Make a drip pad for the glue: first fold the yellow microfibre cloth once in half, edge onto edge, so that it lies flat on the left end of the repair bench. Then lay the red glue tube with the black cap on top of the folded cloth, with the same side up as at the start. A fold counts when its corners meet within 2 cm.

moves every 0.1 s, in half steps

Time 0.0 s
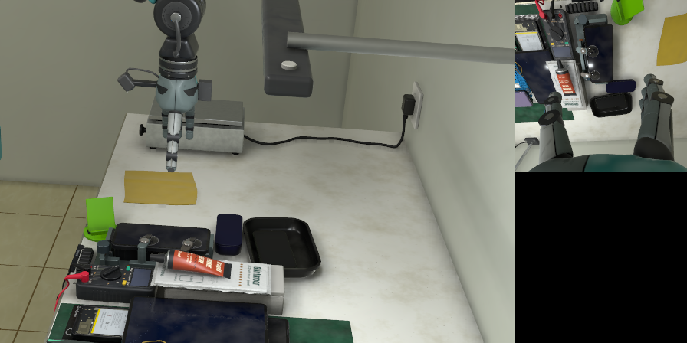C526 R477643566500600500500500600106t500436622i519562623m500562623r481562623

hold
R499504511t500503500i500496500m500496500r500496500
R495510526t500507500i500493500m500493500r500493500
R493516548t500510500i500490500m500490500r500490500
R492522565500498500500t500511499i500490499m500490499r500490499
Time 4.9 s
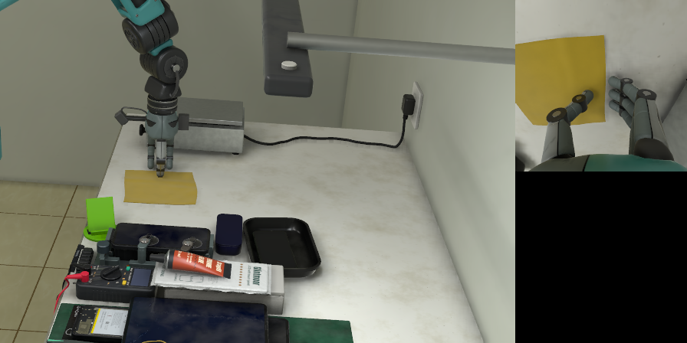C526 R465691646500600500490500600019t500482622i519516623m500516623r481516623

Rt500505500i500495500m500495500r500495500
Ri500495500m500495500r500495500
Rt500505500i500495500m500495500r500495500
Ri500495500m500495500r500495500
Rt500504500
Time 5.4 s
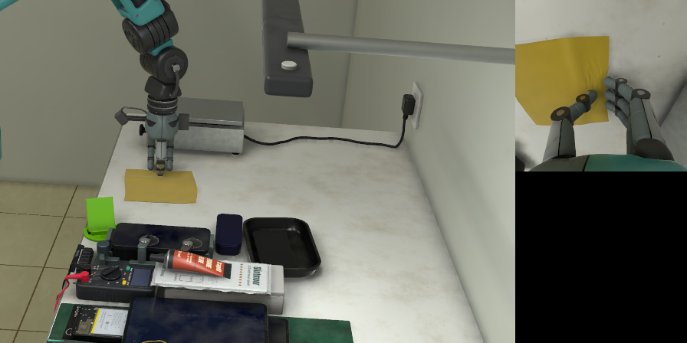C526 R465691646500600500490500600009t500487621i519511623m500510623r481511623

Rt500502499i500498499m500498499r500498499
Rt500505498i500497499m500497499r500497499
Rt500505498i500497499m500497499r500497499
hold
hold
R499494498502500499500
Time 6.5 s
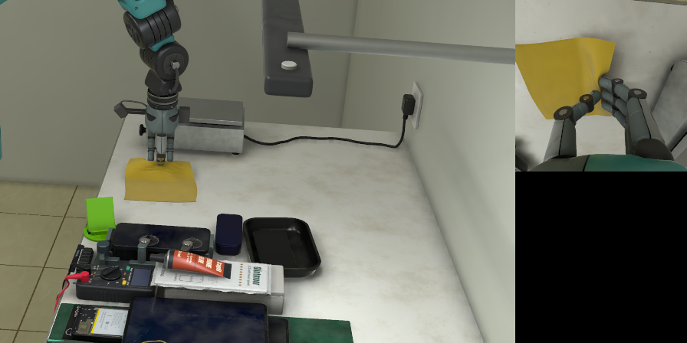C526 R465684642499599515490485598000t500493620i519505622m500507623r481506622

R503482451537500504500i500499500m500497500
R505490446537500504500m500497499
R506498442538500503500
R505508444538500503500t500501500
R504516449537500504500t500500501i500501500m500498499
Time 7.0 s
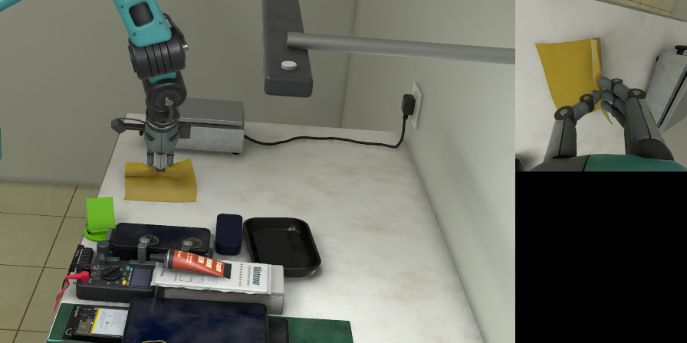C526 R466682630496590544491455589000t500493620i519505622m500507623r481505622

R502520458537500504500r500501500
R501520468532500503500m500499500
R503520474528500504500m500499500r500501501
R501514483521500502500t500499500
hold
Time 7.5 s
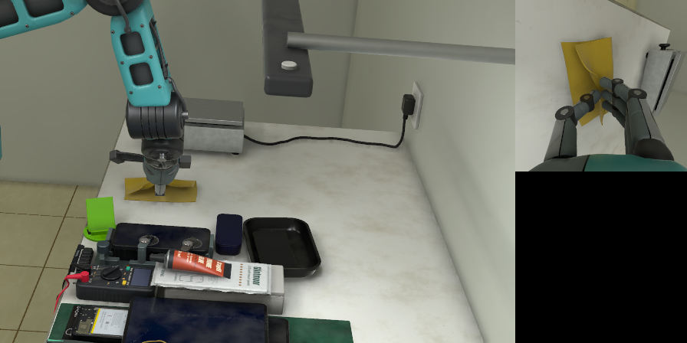C526 R467686621493571570493430571000t500492621i519506622m500506623r481506623

Ri500500501r500499500
hold
Rt500499500i500502501m500502500r500502500
Ri500502500
R501500502498500501500t500499500i500503500m500503500r500503500
R500498506485498500500t500495500i500506500m500505500r500505500
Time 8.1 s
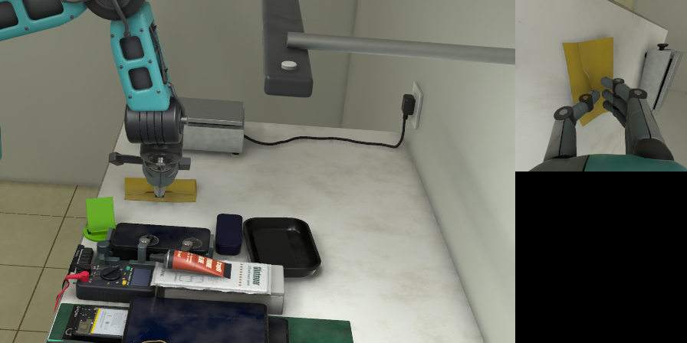C526 R467686621493571570493430571002t500491621i519507623m500508623r481508623

R501496510472498498500t500492500i500508500m500508500r500508500
R499496513468500497500t500489500i500511500m500511500r500511500
R501498510466500497500t500490500i500510500m500510500r500510500
R500502508465500495500
R500502508465500495500
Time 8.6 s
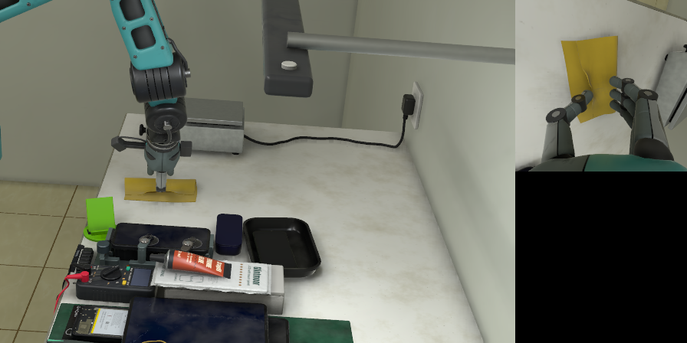C526 R467686623495588547491453588024t500480622i519519623m500519623r481519623

R500504508466500497500
R502506506466500497500
R501506504465500495500
R500508506467500495500
R499514504479500498500
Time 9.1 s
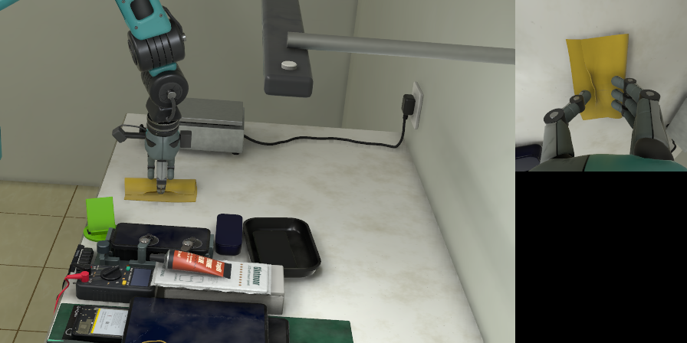C526 R467688624498598518490482598028t500478622i519521623m500521623r481520623

R501518502489500499500
R499512498
hold
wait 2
Rt500503500i500496500m500497500r500497500
Rt500504500i500495500m500495500r500495500
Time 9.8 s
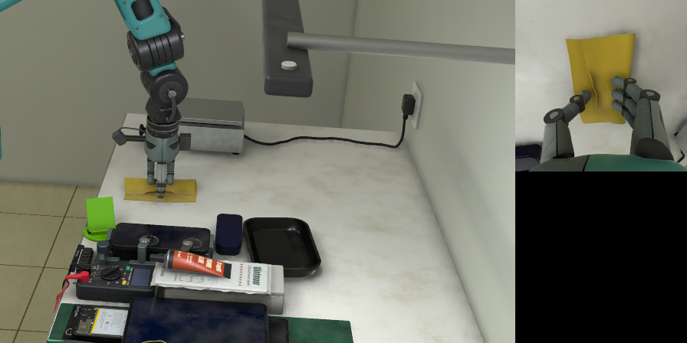C526 R467690624499599513490486599027t500478621i519521623m500521623r481520623

Ri500495500
Rt500504500i500495500m500495500r500495500
Rt500504500i500495500m500495500r500495500
Rt500504500i500495500r500495500
Rt500504500i500495500m500495500r500495500
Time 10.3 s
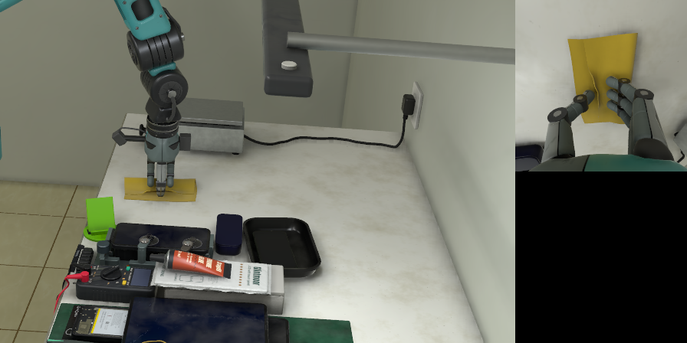C526 R467690624499599514490486599016t500483621i519514623m500514623r481514623

Rt500504500i500495500m500495500r500495500
Rt500504500i500495500m500495500r500495500
Rt500504500i500495500m500495500r500495500
Rt500504500i500494500m500495500r500495500
Rt500504500i500494500m500495500r500495500
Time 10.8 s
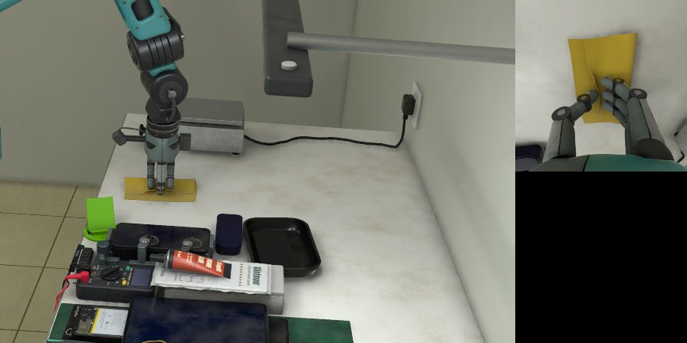C526 R467690624499599514490486599003t500489621i519506623m500507623r481507623

Rt500504500i500494500m500495500r500495500
Rt500504501i500494500m500495500r500495500
Rt500505500m500494500r500495500
Rt500506499
Rt500508499
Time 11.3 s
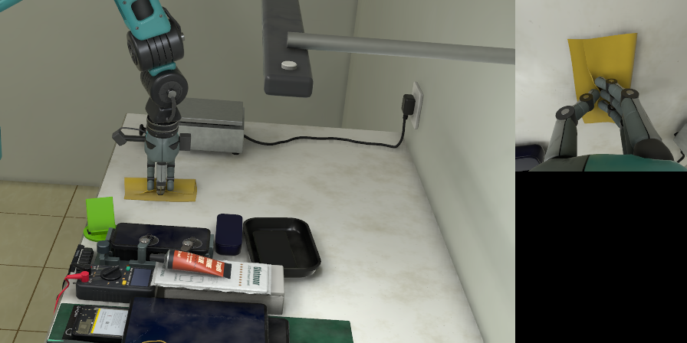C526 R467690624499599514490486599000t500491623i519499624m500505625r481500624

Rt500506497i500498499m500494497r500498499
Rt500509496i500497498m500492496r500497498
Ri500497498m500491496r500496498
Rt500509496r500497499
hold
hold
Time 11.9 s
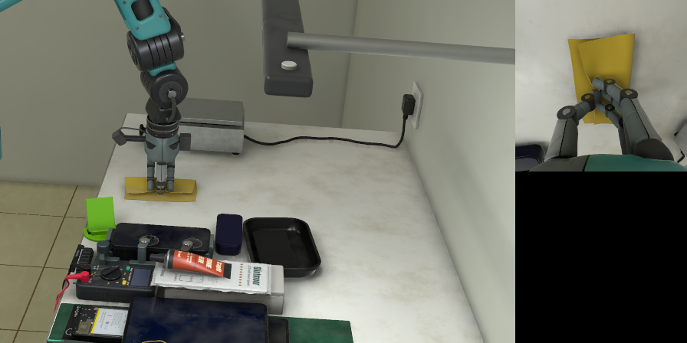C526 R467690624499599514490486599000t500493622i519496622m500506626r481496622

R500496500
R500488500
R500484500
R500484500
R500490500m500490496
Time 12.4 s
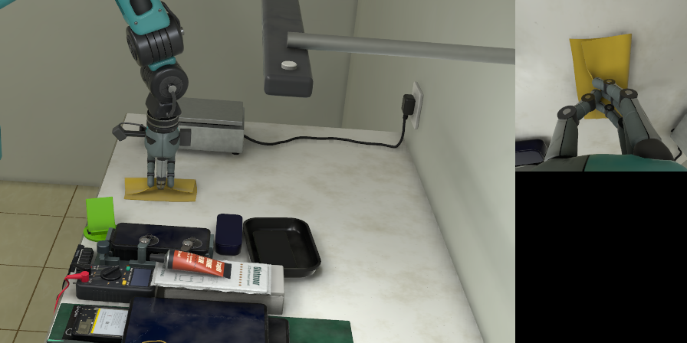C526 R467688624499599514490486599000t500493622i519496622m500507626r481496622

hold
hold
hold
R501504487504500501500
R499508475509500502500
R499508469511500501500
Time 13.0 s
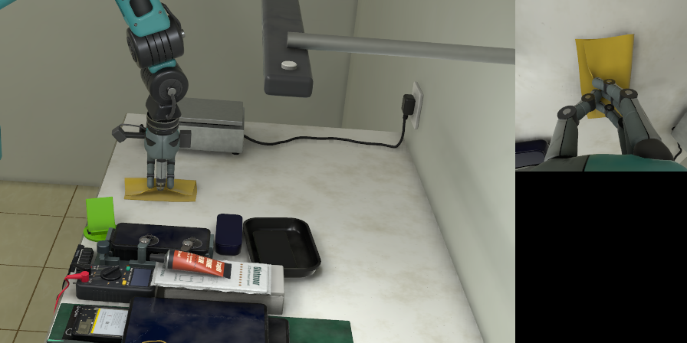C526 R467688621498599517490483598000t500493622i519496622m500507626r481496622

R499508475508500500500
R499504484
R500502494502500501500
hold
hold
